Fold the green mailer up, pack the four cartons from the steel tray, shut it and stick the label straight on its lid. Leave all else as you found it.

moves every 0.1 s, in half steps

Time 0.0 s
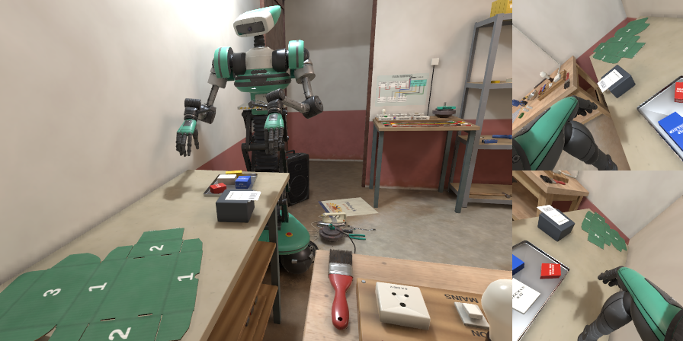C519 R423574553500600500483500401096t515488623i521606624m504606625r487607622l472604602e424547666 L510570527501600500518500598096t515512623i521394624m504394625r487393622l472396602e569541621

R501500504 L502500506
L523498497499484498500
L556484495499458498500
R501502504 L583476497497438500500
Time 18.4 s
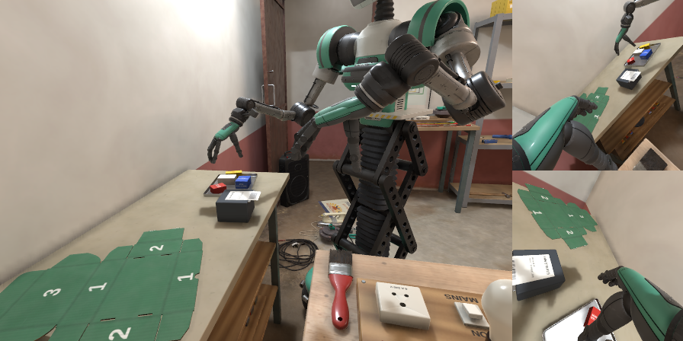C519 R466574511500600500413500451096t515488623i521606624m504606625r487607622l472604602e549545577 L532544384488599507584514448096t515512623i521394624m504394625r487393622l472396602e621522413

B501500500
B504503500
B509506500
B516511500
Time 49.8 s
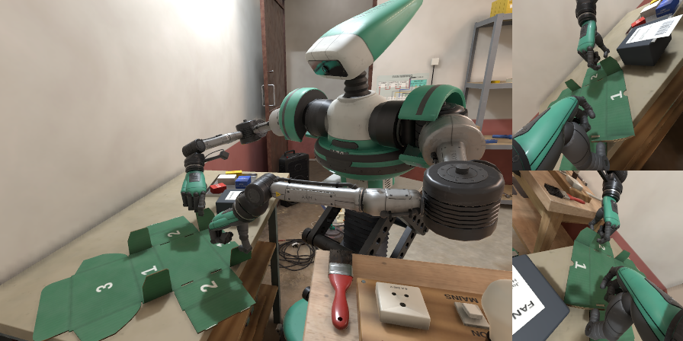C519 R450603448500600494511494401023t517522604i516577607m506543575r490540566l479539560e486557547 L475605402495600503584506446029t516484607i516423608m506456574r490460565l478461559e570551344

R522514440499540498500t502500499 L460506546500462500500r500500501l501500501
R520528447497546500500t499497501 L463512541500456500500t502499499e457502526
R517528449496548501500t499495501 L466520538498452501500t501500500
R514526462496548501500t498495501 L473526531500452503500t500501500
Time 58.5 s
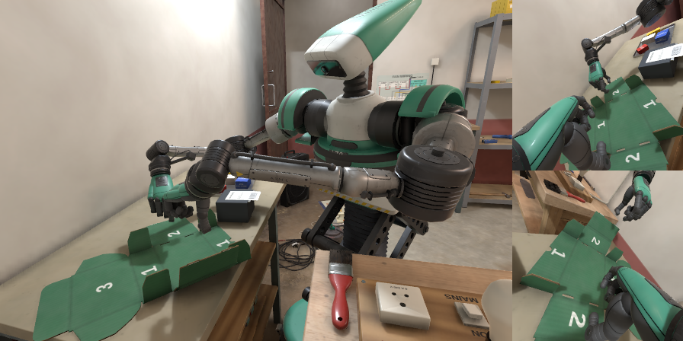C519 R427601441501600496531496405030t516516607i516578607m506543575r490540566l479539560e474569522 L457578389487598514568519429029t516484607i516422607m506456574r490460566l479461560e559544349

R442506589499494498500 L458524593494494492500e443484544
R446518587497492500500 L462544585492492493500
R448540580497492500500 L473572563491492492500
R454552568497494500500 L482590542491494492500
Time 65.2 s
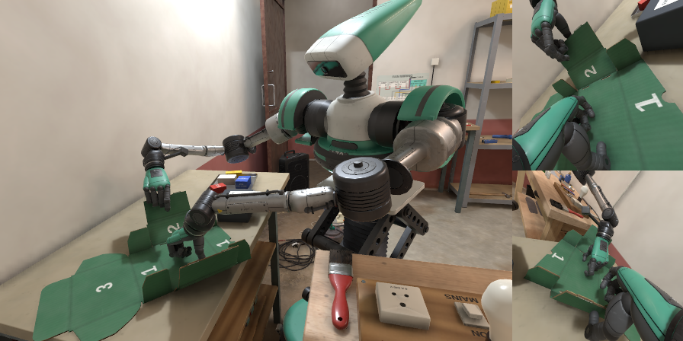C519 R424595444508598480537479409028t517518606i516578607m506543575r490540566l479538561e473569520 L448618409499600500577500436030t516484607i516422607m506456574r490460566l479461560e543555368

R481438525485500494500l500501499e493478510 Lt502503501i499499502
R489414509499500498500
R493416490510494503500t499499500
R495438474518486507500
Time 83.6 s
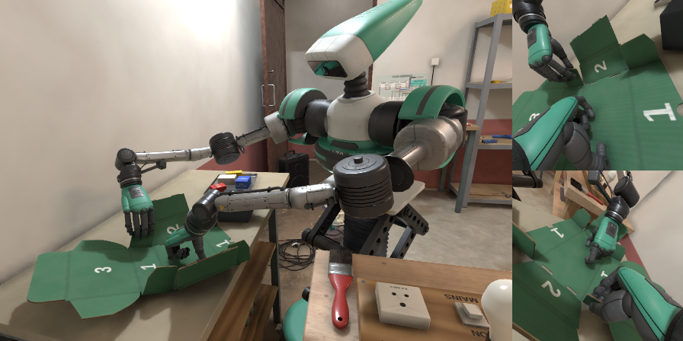C519 R412604427494600497559501419000t515538624i521553625m504552626r488551622l472552609e466561492 L447618408500600500587500450030t515484607i516422607m506456574r490460566l479461560e543553367

Rt505537479i498482490m501488493r501494497
Rt506539476i498480489m501487492r501493496
Rt506539476i498479489m501486492l500499500 Li500501501
Rr501494497 Lt501499502
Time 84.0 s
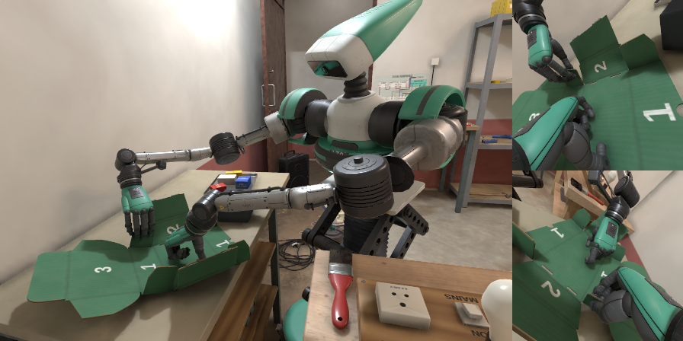C519 R413604427494600496560501420000t516540623i521552625m506552625r487550622l472550609e466561492 L447618408500600500587500450030t515484607i516422608m506456574r490460566l479461560e543553367

Rt505538477m502486493l500499500
Li500501500
hold
Lt500498501
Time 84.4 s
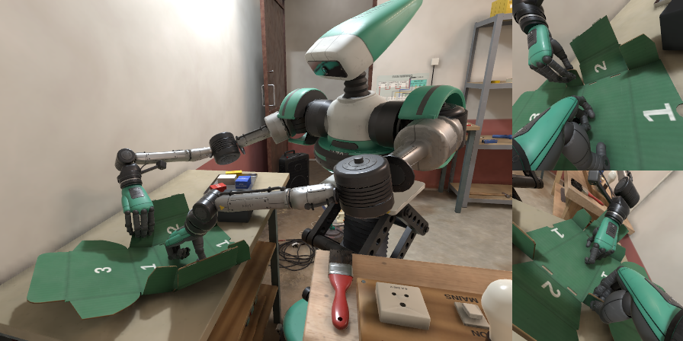C519 R413604427494600496560501420000t515540623i520552625m502552626r488551622l472549609e466561492 L447618408500600500587500450030t515484607i516422608m506456574r490460566l479461560e543553367

R497504502495502506500
R503506508489502519500
R513506513482502532500e519538601
R518508517478500537500
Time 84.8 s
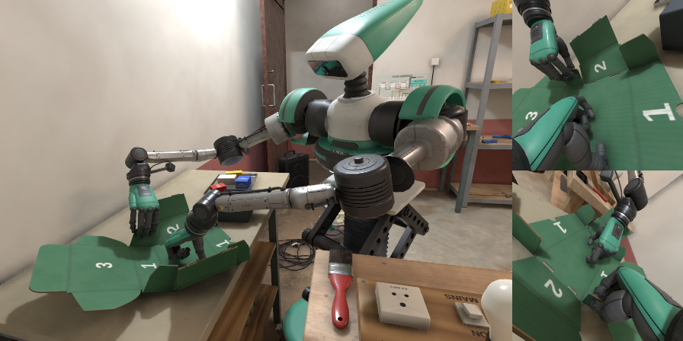C519 R414604428479597488559503419000t515540623i520552625m502552626r488551622l472549609e468566502 L447618408500600500587500450029t515484607i516422607m506456574r490460566l479461560e543553367

R521512517474500542500
R521514517473500543500
R523518517472502546500
R522522516472500546500 Lt501499502
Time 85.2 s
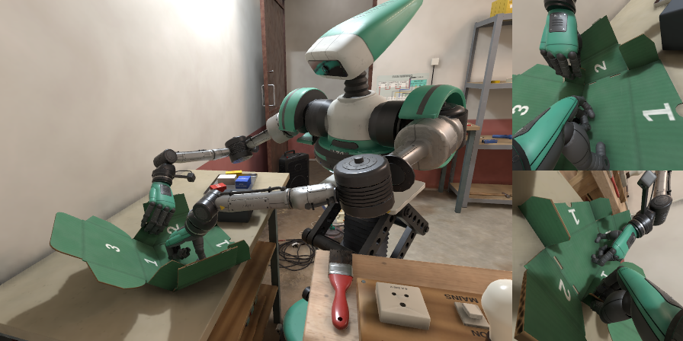C519 R419605431452583471558505419000t514540623i520552625m502552626r488551622l472549609e476571524 L447618408500600500587500450029t514484607i516422607m506456574r490460566l479461560e543553367

R517520512478500537500
R506514508
hold
Lt501499502
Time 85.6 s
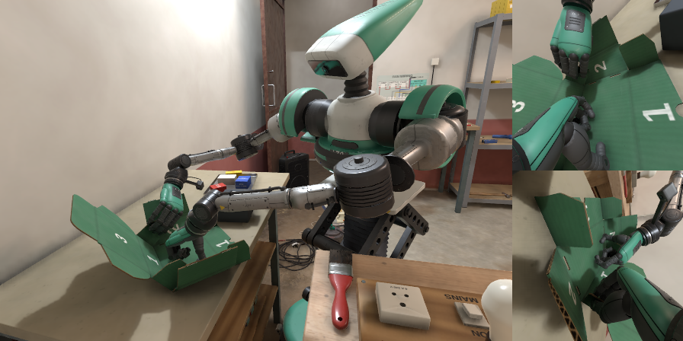C519 R420606432442574465558506418000t514540623i520552625m502552626r488551622l472549609e481571533 L447618408500600500587500450029t514484607i516422607m506456574r490460566l479461560e543553367

hold
R497508500t506536479i499480490m503486492
R504514502502502496500t506534481i499482491
R511520501506502491500t505532483i499483492m503487493
R514524505506500488500t504530484i498484492m502488493r501495497
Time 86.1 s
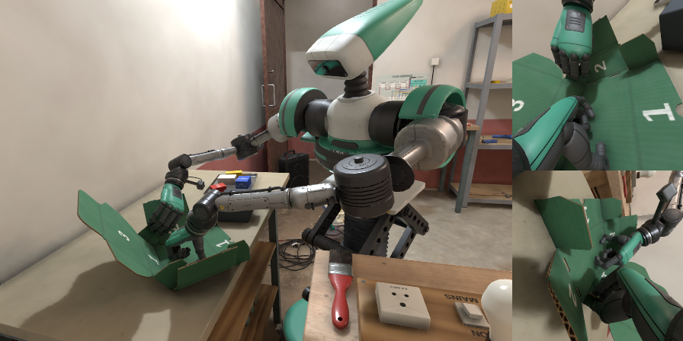C519 R421606432443574465557506418000t515540623i522552625m503551625r488550621l472549609e481571533 L447618408500600500587500450029t514484607i516422607m506456574r490460566l479461560e543553367

R515528503506500488500t504530485i497485493m503489494
R514532505506500491500t505530485r500497499
R514534505506500491500t506530486i498486494m501490495r500498499
R510536503506500491500 Lt500499502
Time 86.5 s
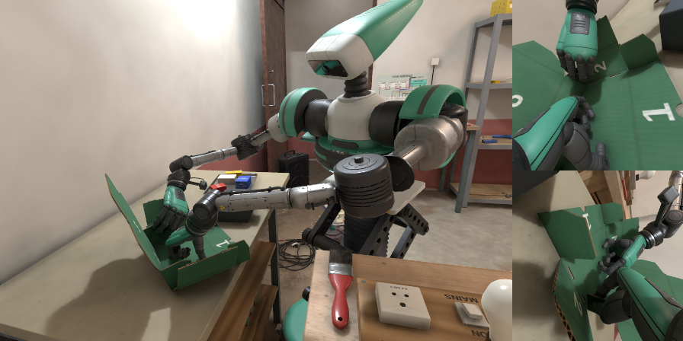C519 R424610432447578468558506419000t512539623i517552624m507551625r487549621l472549609e481571534 L447618408500600500587500450029t514484607i516422607m506456574r490460566l479461560e543553367

R507538500t508529486m498490495r501497499
R502532499r501498499 Li500500501
Ri502485493
R496518501502500496500t507528487 Lt501499502
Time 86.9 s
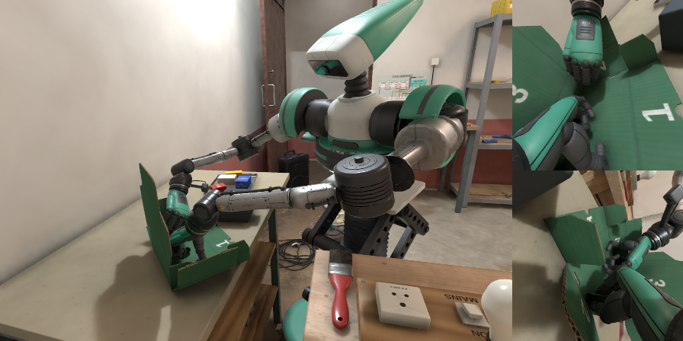C519 R426613433448580469558505419000t513540623i518553625m504551625r488549620l472549609e482572533 L447618408500600500587500450029t514484607i516423607m506456574r490460566l479461560e543553367

hold
R497518500
Li499499501
Rt506528487i497485493r500499500 L501502502497508502500
L505464504490520507500e505476481
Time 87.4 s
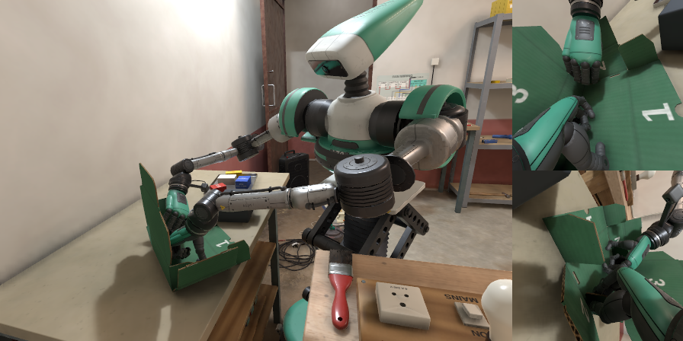C519 R426613432449580469558505419000t514540623i521553625m504550625r488549620l472549609e482572533 L447618408499600499586500449029t514483608i516422608m506456574r490460566l479461560e544553367

L508426507487530513500e509458473
L509400506485534517500t501501499i500500499e511448471
L518402504484534515500t501501498
Ri503484493 L531408501485532514500
